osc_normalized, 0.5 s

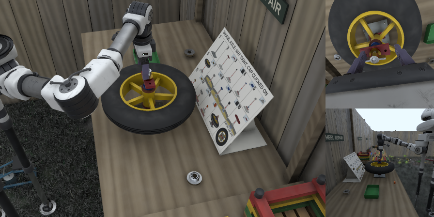R 697 41 1042, 1 1 -100, -5 100 1, 76. Base. Camera 577 -919 1823, 14 69 -71, 98 -19 1

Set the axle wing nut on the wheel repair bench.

[0.090, -0.096, -0.014, 0.000, 0.000, 0.000, -0.38, 0.000, 0.000, 0.000]
